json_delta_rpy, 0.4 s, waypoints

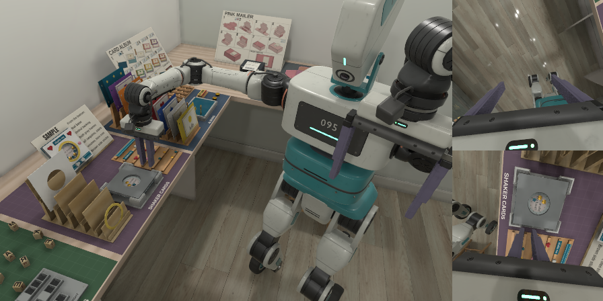R 425 -479 907, 0 -1 -100, 41 -91 1, 20. L 399 186 1218, 0 0 -100, 0 -100 0, 128. Base. Camera 874 231 1603, -61 -49 -62, -65 75 4

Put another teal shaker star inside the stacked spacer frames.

{"right": {"position": {"x": -64.6, "y": -23.4, "z": -14.2}, "rotation": {"roll": 0.5, "pitch": 0.4, "yaw": 0.8}}, "left": {"position": {"x": 0.0, "y": 0.2, "z": 0.0}, "rotation": {"roll": 0.0, "pitch": -0.1, "yaw": 0.0}}}
